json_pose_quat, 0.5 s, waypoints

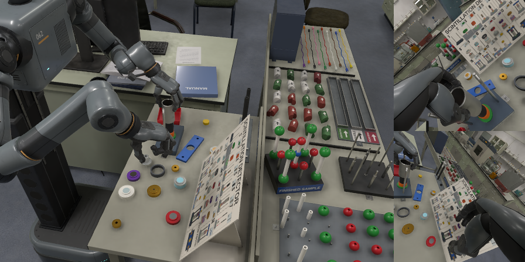R 545 -313 317, 0 -1 -100, 77 64 0, 44, tips 16 16 123, 26 77 124, 6 77 125, -13 41 66. L 483 75 187, 0 1 -100, -99 10 0, 41, tips 17 -17 124, 26 -74 125, 6 -74 124, -14 -42 56. Base. Camera 769 -923 958, -13 74 -66, 98 18 2
{"right": {"position": [0.545, -0.313, 0.317], "rotation": [0.003, 0.424, 0.906, -0.004], "gripper": 0.044, "thumb": [0.016, 0.016, 0.123], "index": [0.026, 0.077, 0.124], "middle": [0.006, 0.077, 0.125], "ring": [-0.013, 0.041, 0.066]}, "left": {"position": [0.483, 0.075, 0.187], "rotation": [0.003, -0.670, 0.742, 0.003], "gripper": 0.041, "thumb": [0.017, -0.017, 0.124], "index": [0.026, -0.074, 0.125], "middle": [0.006, -0.074, 0.124], "ring": [-0.014, -0.042, 0.056]}, "base": [0.000, 0.000, 0.000]}

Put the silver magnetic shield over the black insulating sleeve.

{"right": {"index": [0.027, 0.076, 0.124], "ring": [-0.013, 0.041, 0.067]}, "left": {"position": [0.483, 0.075, 0.133], "rotation": [-0.001, -0.670, 0.742, 0.003], "gripper": 0.026, "thumb": [0.018, -0.033, 0.121], "index": [0.025, -0.065, 0.123], "middle": [0.006, -0.065, 0.122], "ring": [-0.013, -0.042, 0.056]}}
